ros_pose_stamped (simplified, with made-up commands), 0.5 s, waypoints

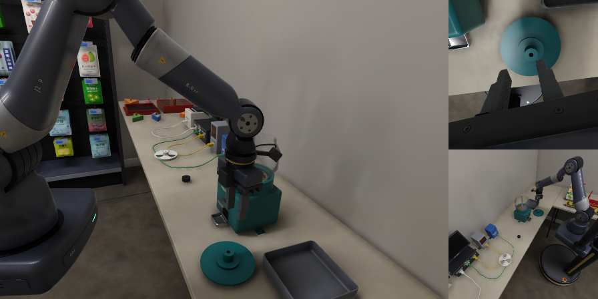R 532 22 155, 0 0 -100, 47 -88 0, 36. Camera 439 -480 518, 10 92 -39, 99 -9 5
pose: {position: {x: 0.5315, y: 0.0216, z: 0.1546}, orientation: {x: -0.970, y: -0.241, z: 0.000, w: 0.000}}
gripper: {position: 0.0361}

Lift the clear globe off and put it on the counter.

pose: {position: {x: 0.5843, y: 0.0973, z: 0.2943}, orientation: {x: -0.992, y: -0.125, z: 0.000, w: 0.002}}
